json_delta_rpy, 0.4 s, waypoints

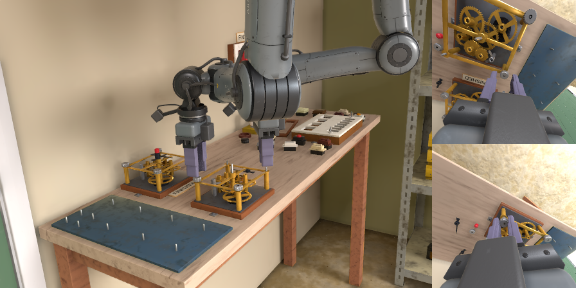R 230 -67 89, 0 0 -100, -62 78 0, 19. L 348 68 92, 0 0 -100, -18 98 0, 32. Base. Camera -260 836 455, 55 -78 -30, -82 -56 -6

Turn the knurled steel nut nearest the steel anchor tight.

{"right": {"position": {"x": 1.1, "y": 0.4, "z": -1.9}, "rotation": {"roll": 0.0, "pitch": 0.0, "yaw": -0.1}, "grip": 0.00}, "left": {"position": {"x": 0.4, "y": 0.5, "z": 0.2}, "rotation": {"roll": 0.0, "pitch": 0.0, "yaw": -0.3}}}
